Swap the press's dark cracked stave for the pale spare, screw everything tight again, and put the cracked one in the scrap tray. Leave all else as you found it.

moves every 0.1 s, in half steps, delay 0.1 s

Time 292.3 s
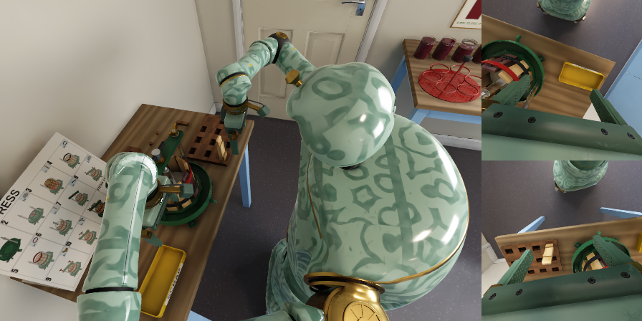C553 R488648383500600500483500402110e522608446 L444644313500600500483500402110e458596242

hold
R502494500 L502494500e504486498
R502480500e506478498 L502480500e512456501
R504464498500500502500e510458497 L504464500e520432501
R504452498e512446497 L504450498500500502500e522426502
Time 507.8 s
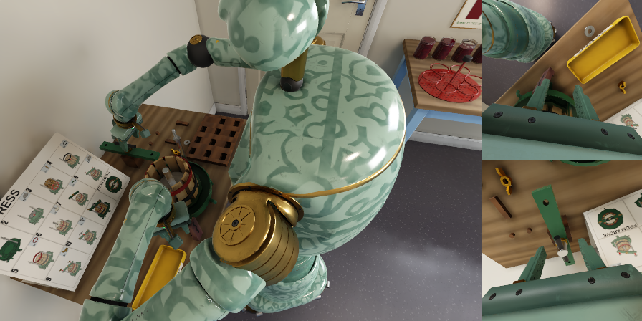C553 R383670403464593511471500404060e464599431 L443673308500600500413500451045e445616233

L495570409500422500500
L494566413500426500500
L494560419500432500500
L495546437500448500500
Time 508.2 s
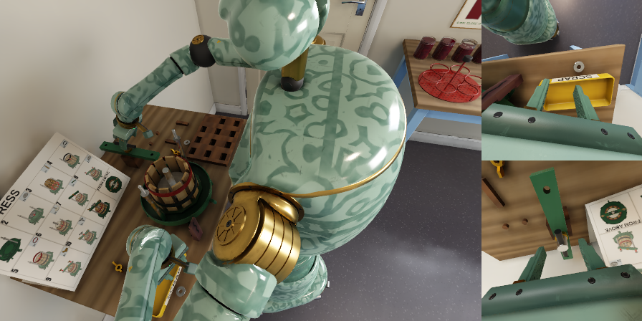C553 R381670404459590512473500404060e465599432 L442688288500600500453500412045e459613219

L497530460500466500500
L499514482500482500500
hold
hold
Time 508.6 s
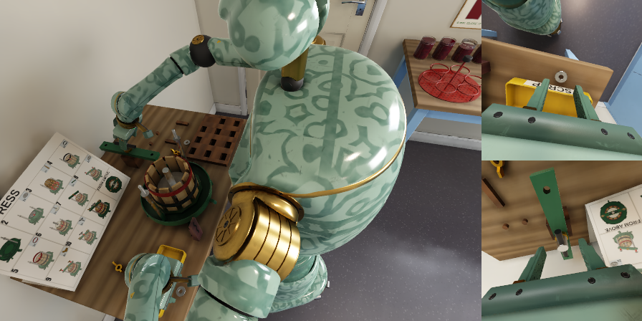C553 R381670404459590512473500404060e465599432 L441694281500600500475500403045e462612217

hold
hold
R494514504 L502516500
R488530505 L502534502498502500500
R479548509500500498500 L502548502
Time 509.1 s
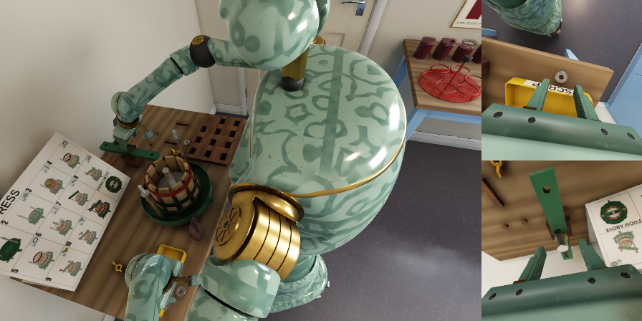C553 R380673404459591511473500404060e464602430 L441696281500600500474500403045e461614218

R473558510 L502550502
R473556508 L502536500
R479546507 L502518500
R488528505 L500506500
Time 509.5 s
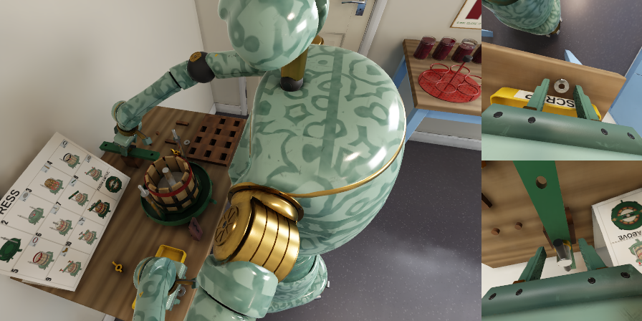C553 R375684406460591511473500404060e462611420 L441705281500600499474499404045e461618220

R494514502500502502464 L500502500500500502471
R498506500
R498502500500500500500 L502502500
hold
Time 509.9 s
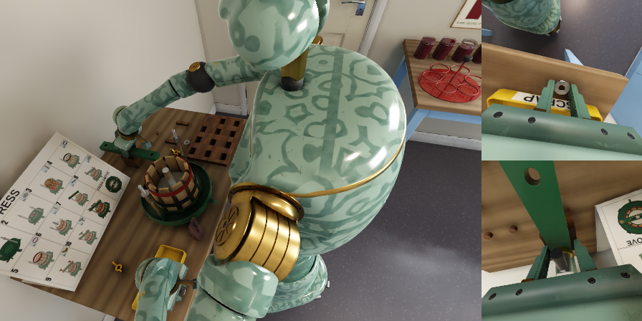C553 R374688406460591511473500404036e462612417 L441706281499600499474499404027e461618220

hold
hold
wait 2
R500490502 L500482500
R500478502 L500464502
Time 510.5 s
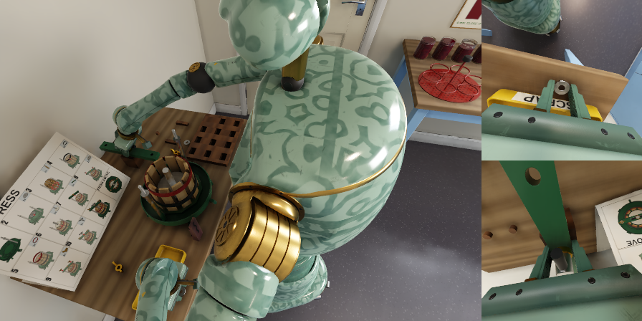C553 R374688406460591511473500404036e462612417 L442706281500600499474499404027e461618220

R500464502 L497456510
R500452498 L496456522
R500442498e496466524 L489440537
R502444498500498502500e496464526 L482422553
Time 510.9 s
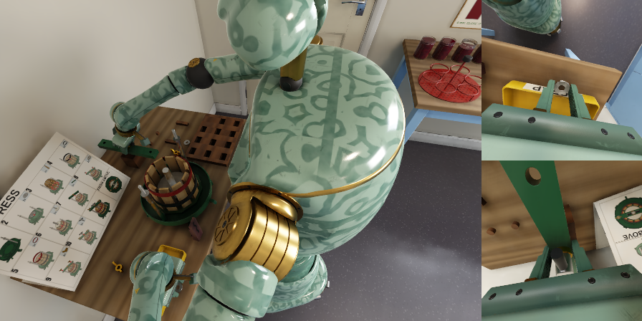C553 R374682406461591511473500404036e462607421 L440696285500600499474499404027e458615220

R511454493500492502500e502470532 L479410563
R521460484500482502500e509474541 L477402565
R536446469500466502500e518466557 L477400565
R551432458500454502500e523458566 L477400567
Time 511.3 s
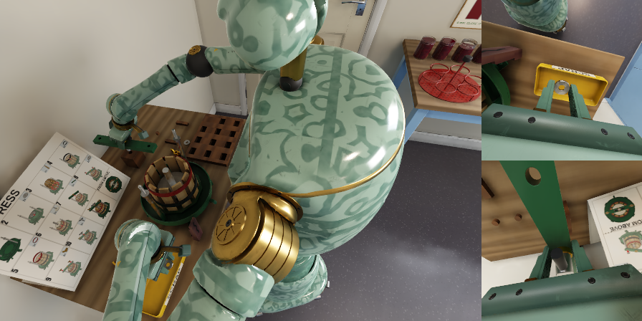C553 R376673404459591507483500402036e464601430 L435676298499600500474499404027e447613229

R560420450500448502500e527456564 L479402567
R562418448500444500500e526460552 L479402565
R562416446500442500500e525462544 L477400565
R562416446500444502500e523462536 L477400567
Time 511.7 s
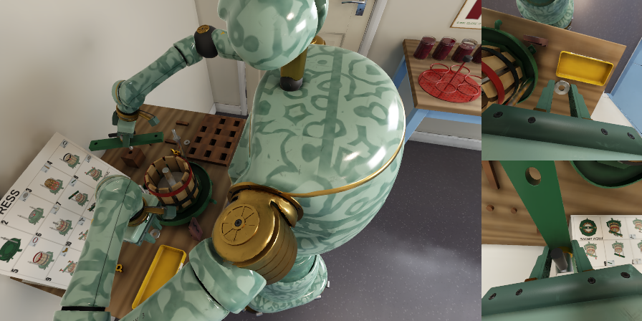C553 R389658394460591491523500403036e470593442 L430654313499600500474499404027e434604243

R566416445498442502500e520466530 L477400567
R566418445498442502500e516468521 L479402565
R570428443500444502500e513474515 L479406563
R575436439500444502500e507480509 L480412557
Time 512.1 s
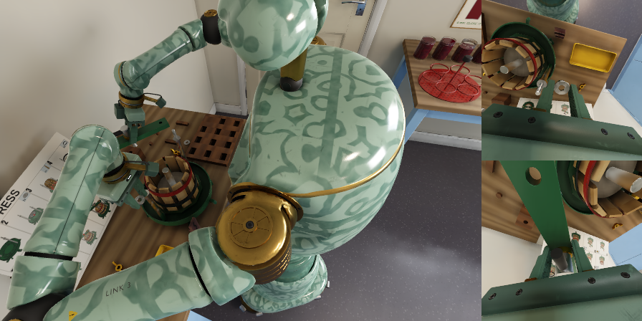C553 R403642382468591474562500422036e474586447 L424632328500600500474500404027e426589258

R581452432498442502500e504488504 L487434543
R583464430498444502500e500494500 L492458527
R579474436498448500500e495494492 L495478514
R570484443498454500500e491500487
